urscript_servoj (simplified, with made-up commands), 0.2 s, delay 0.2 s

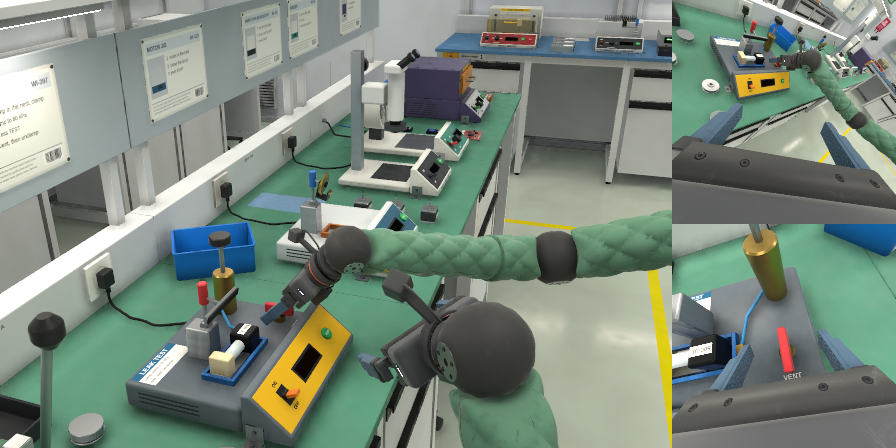R joints 62 1 -64 79 -157 75 47, 930 264 946, 67 23 -71, 32 -95 0, 90. L joints -1 44 50 140 -88 91 16, 481 490 1179, 73 -49 -48, -36 -87 34, 110. Torso joints 666. Camera 103 1077 1640, 58 -70 -41, -77 -63 -1
right: servoj([1.0839, 0.0152, -1.1088, 1.3707, -2.7346, 1.3011, 0.8181])
right: rq_move(47)
left: servoj([-0.0259, 0.7662, 0.8802, 2.4376, -1.5337, 1.5902, 0.2840])
left: rq_move(0)
set_torso([0.666])

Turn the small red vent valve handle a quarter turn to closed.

right: servoj([1.1510, 0.0609, -1.1877, 1.4359, -2.6638, 1.3203, 0.8985])
left: servoj([-0.0272, 0.7644, 0.8816, 2.4387, -1.5339, 1.5907, 0.2830])
